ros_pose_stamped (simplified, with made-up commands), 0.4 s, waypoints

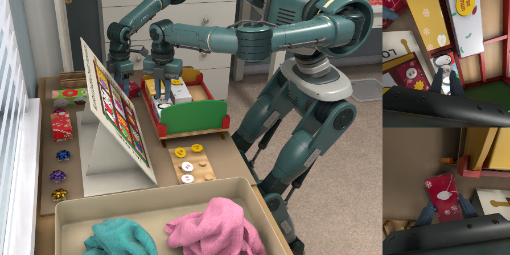R 582 -199 41, 1 0 -100, -17 99 0, 55. L 502 9 118, 0 0 -100, -80 60 0, 18. Base. Camera 898 1141 817, -33 -76 -56, -92 38 4
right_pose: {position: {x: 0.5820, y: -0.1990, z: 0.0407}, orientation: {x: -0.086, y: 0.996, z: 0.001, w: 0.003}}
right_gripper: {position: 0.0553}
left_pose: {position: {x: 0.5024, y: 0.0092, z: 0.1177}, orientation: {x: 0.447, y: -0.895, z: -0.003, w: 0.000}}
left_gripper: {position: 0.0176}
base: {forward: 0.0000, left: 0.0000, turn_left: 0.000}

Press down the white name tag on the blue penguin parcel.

right_pose: {position: {x: 0.5820, y: -0.1989, z: 0.0409}, orientation: {x: -0.086, y: 0.996, z: 0.001, w: 0.004}}
right_gripper: {position: 0.0455}
left_pose: {position: {x: 0.5022, y: 0.0090, z: 0.1069}, orientation: {x: 0.447, y: -0.894, z: -0.003, w: 0.000}}
base: {forward: -0.0001, left: 0.0002, turn_left: 0.000}
